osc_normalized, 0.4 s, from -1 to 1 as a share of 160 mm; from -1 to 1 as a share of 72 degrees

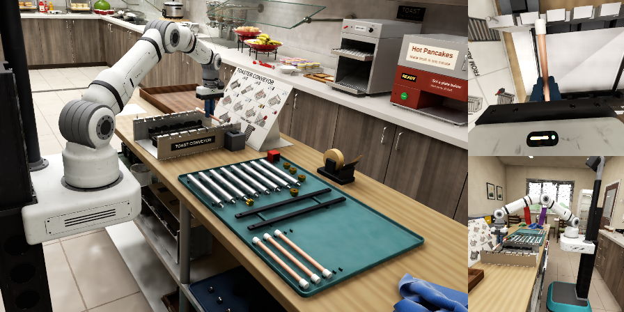R 640 397 115, 0 0 -100, -100 -8 0, 11. Base. Camera -152 -1054 635, 50 77 -39, 85 -52 6

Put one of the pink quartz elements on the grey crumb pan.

[-0.002, 0.002, -0.269, 0.004, 0.000, 0.000, 0.85, 0.000, 0.000, 0.000]
